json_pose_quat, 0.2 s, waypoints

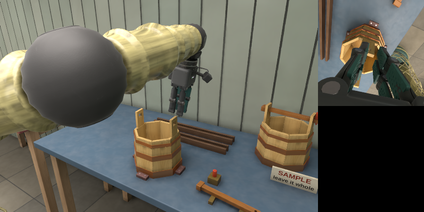R 750 -351 266, -8 17 -98, -91 -42 0, 20. Camera 273 -903 563, 54 75 -37, 80 -59 -3
{"arm": {"position": [0.750, -0.351, 0.266], "rotation": [0.051, -0.839, 0.536, 0.078], "gripper": 0.020}}

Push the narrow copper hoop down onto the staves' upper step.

{"arm": {"position": [0.690, -0.289, 0.242], "rotation": [-0.007, -0.915, 0.402, -0.020]}}
